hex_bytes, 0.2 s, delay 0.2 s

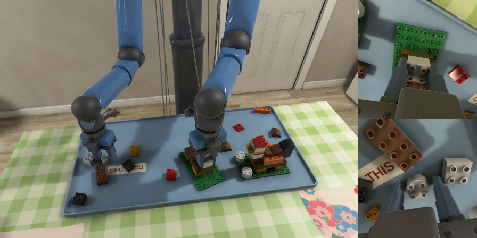R -277 649 493, 0 100 0, -97 0 23, 46. L 62 586 427, 0 100 -1, -92 0 -39, 30. Base. Camera 674, -3 69 72, 100 4 0

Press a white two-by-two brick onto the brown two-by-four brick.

8008008008008008008178038017AC800800800FFF800800800
